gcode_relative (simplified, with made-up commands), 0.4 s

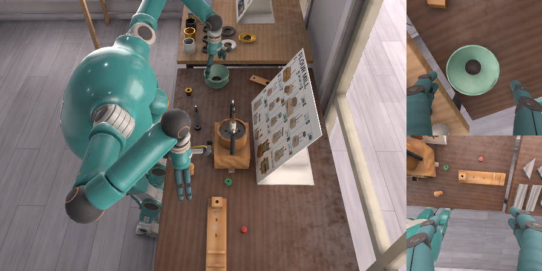R 297 -392 340, 0 1 -100, 13 -99 -1, 124, tips 0 -71 146, 12 70 146, -12 70 147. L 362 369 99, 1 -1 -100, -44 -90 1, 126, tips 0 75 146, 12 -74 146, -12 -74 146. Base. Camera 413 -934 1221, -6 62 -79, 100 5 -3

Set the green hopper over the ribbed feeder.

T1 G91 G1 X0.0 Y0.0 Z0.0 A0.0 B0.0 C0.0 S124.5
T2 G91 G1 X8.0 Y0.1 Z-23.3 A0.2 B0.4 C0.0 S126.1
